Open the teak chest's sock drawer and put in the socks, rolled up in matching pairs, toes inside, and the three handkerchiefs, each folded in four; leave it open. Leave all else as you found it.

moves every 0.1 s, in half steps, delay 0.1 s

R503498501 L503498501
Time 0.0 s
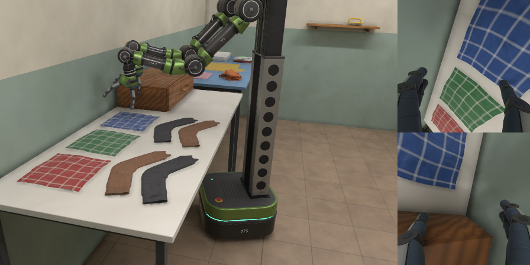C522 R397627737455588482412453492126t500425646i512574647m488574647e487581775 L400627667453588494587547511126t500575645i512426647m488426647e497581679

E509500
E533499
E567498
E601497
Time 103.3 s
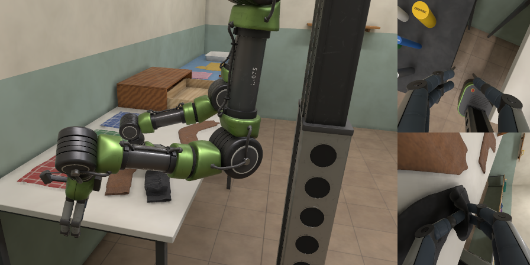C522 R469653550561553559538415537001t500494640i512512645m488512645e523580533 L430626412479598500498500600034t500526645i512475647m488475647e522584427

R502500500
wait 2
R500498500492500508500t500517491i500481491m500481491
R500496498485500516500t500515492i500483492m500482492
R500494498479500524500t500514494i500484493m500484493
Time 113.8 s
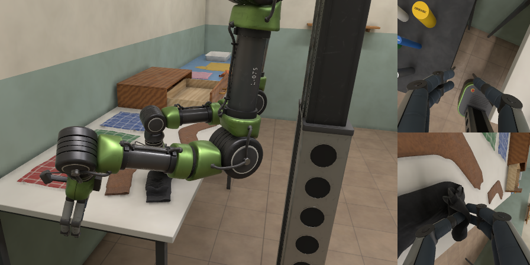C522 R467643531506564576507423564000t500495640i512511645m488511645e544584533 L430626412479598500498500600034t500526645i512475647m488475647e522584427

R490526449515466501500
R493532454511468502500
R495534460509472502500
R497530470506478501500
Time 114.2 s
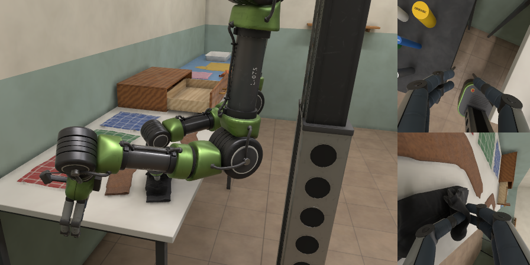C522 R465647522491556582495417556000t500495640i512511645m488511645e542583530 L430626412479598500498500600034t500526645i512475647m488475647e522584427

R497524478506484501500
R499514488
hold
hold
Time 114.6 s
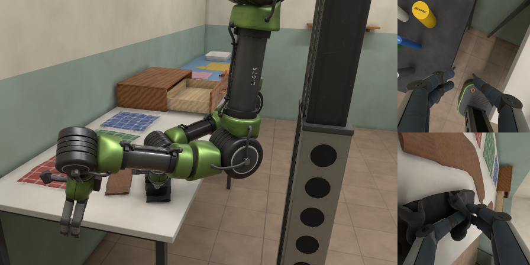C522 R464651518482553583489415552000t500495640i512511645m488511645e540583528 L430626412479598500498500600034t500526645i512475647m488475647e522584427

hold
hold
R502498500487498497500t500516491i500481491m500480490
R503496497478498495500t500513494i500483493m500482492
R503494497470500493500t500511495i500485494m500484493
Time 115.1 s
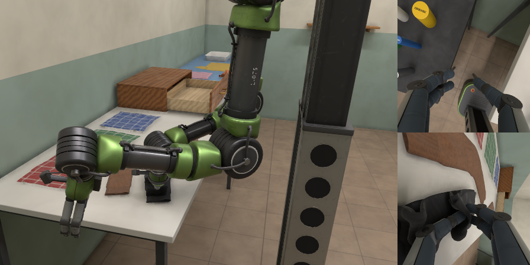C522 R464651517482555581488417554000t500495640i512511645m488511645e540583528 L430626412479598500498500600034t500526645i512475647m488475647e522584427

R503496497468500493500i500486494m500485493
R503498497474500494500t500506498i500490496m500489495
R503500497481500496500t500496503i500499499m500498499
R503502495487500497500t500489505i500505501m500505501
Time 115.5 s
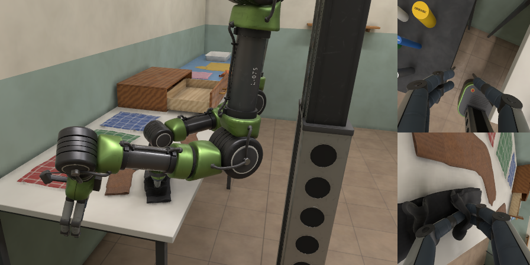C522 R464651516484569571485428567000t500494641i512511646m488511646e544584531 L430626412479598500498500600034t500526645i512475647m488475647e522584427

R503502495489500498500t500486505i500507501m500507501
R502502493491500498500t500487503i500508501m500508501
R503504495491500498500t500493501i500505500m500505500
R503504495487500497500t500496500i500504500m500504500
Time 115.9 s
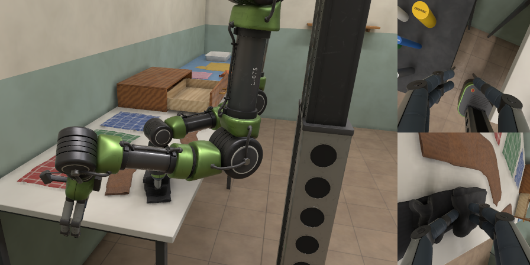C522 R465652515485573566484432572021t500480646i512518647m488518647e544584532 L430626412479598500498500600034t500526645i512475647m488475647e522584427

R503506495483500498500t500497500i500504500m500504500
R504506493481500496500
R504506493478500495500t500497500i500504500m500504500
R504502493474500494500t500497500i500504500m500504500
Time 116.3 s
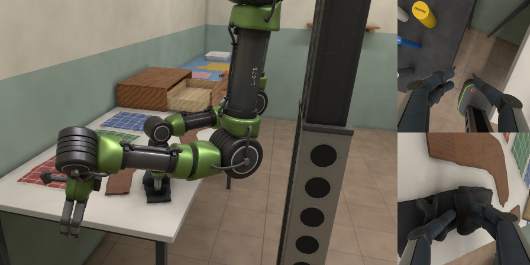C522 R465653514486579559483439578028t500477646i512522647m488522647e545584533 L430626412479598500498500600034t500526645i512475647m488475647e522584427

R503502495468500493500t500497500
R502502493463500492500t500495500i500504500m500505500
R502502493463500492500t500497500m500503500
R502500493472500494500t500495500i500505500m500505500
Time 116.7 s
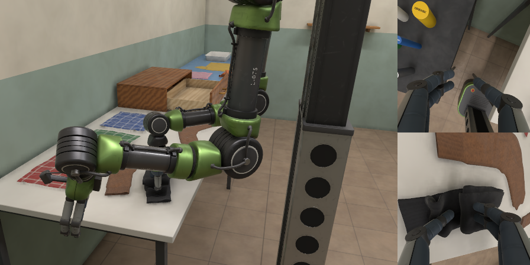C522 R465654512490589544481455587037t500473646i512526647m488526647e547584534 L430626412479598500498500600034t500526645i512475647m488475647e522584427

R503500495481500496500i500503500
R503500495489500498500t500495500i500505500m500505500
R505500495491500498500t500497500i500503500m500503500
R505500495493500498500t500495500i500505500m500505500
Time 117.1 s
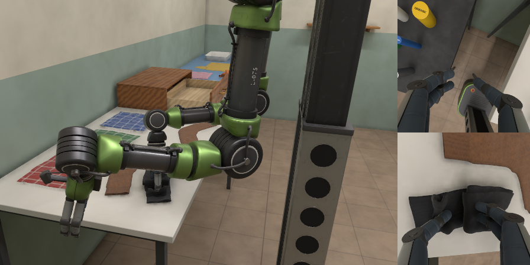C522 R465654511492594533480466592046t500468646i512531647m488531647e548584535 L430626412479598500498500600034t500526645i512475647m488475647e522584427

R503500495491500498500t500497500m500503500
R503500495t500495500i500505500m500505500
R502498493492500500500
R502498493492500500500t500494500i500505500m500506500
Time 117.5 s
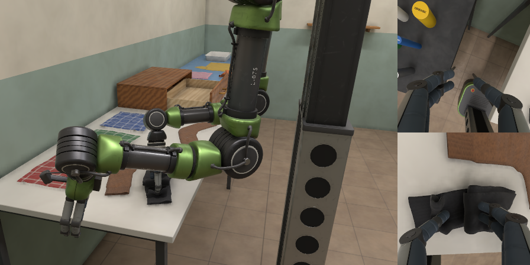C522 R466654510493595529479470593054t500464646i512535647m488535647e548584535 L430626412479598500498500600034t500526645i512475647m488475647e522584427

R503498495491500498500t500497500m500503500
R505500495491500498500t500495500i500506500m500505500
R503498495491500498500
R503492497491500498500i500503500
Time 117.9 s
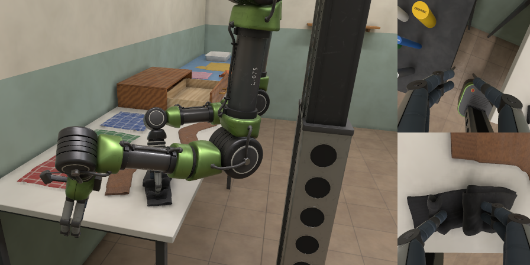C522 R466654509494597524479475595063t500459646i512540647m488540647e548584535 L430626412479598500498500600034t500526645i512475647m488475647e522584427

R502482500491500498500
R502476501491500498500
R501474504489500498500t500501500i500499500m500499500
R500470510487500497500
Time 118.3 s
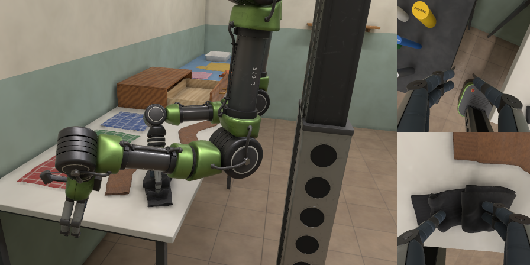C522 R466652508495598519479480596067t500458646i512542647m488541647e548584535 L430626412479598500498500600034t500526645i512475647m488475647e522584427

R498468517483500496500t500500499m500500499
R497466523483500496500t500506499i500495499m500495499
R496464526481500496500t500503500i500497500m500497500
R496464526481500496500t500509499i500493499m500493499
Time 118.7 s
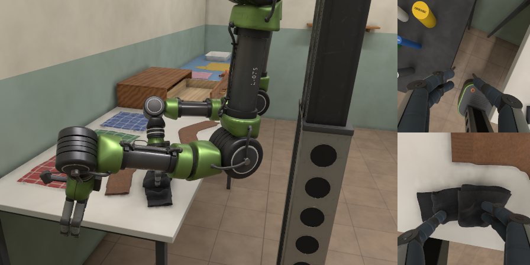C522 R466647511497599510479490597062t500460645i512539646m488539646e548584535 L430626412479598500498500600034t500526645i512475647m488475647e522584427

R496466526481500496500t500500501i500500501m500500501
R496474528483500496500t500499500i500499500m500500501
R497482530485500497500t500498501m500501501
R495488532487500497500
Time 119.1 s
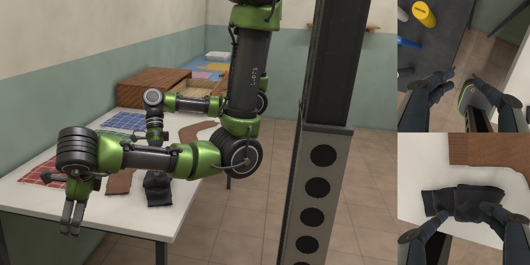C522 R465641515499600499479501598058t500462645i512537647m488537647e548584536 L430626412479598500498500600034t500526645i512475647m488475647e522584427

R494490534489500497500t500501500
R494492534489500497500i500499501m500499500
R493492532489500497500i500499500
R497494523
